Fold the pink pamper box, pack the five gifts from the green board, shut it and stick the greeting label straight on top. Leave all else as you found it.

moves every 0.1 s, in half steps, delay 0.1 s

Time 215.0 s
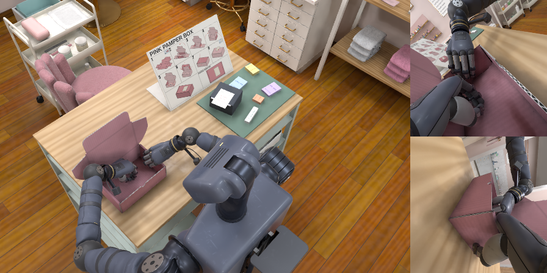C553 R459839467449581529432483429008t514538621i521561623m504563624r488564622l472565610e572811451 L439842447508599511431513429000t515457621i520444624m504441625r487439622l473437609e425791351

R492546508
R492548508 Lt501509503i501497501
Li500497501
R492550508 Lt501510503m500499500
hold
Li500496501
Lt501509503i501497501
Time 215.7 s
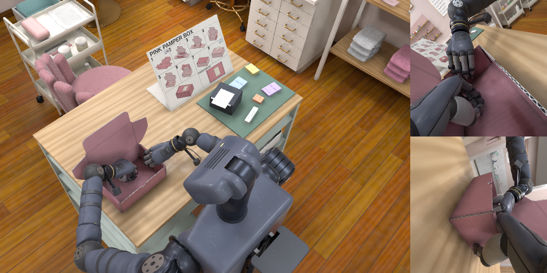C553 R459839467449581529431483429008t514538621i520561623m504563624r488564622l472565610e572811450 L439842447508599511430513429000t514457621i521444624m504440625r487439622l473437609e425791351

Lt501506503i500498501
L498536500t502504502i500499501m500501500
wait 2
Rt505525488i500487495m500495498 Lt502506502
R492550508t504518493i500491497m500497499r500496499l501499499 Lt502507503i501497501m500499501
Rt503511497i501495499m500499500r500497499 Lt501508503
R492552508t503507499i501497500m500501501
Rt503505499i500499500r500498499
Rt503504499m500502500r500499500
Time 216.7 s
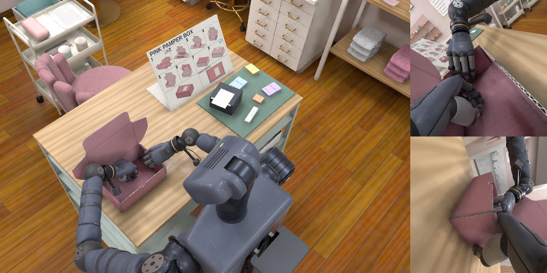C553 R459840467450581529431482430011t513536622i521561624m504563624r487563621l472565609e571811450 L439842447508599511430513429000t514457621i521444624m505441625r487439622l473437609e425791351

R494550508t503503499i500501500l500501500
Rt503503500 Li500497501
R496552510t503502500
Rt502504500i500499501m500499501
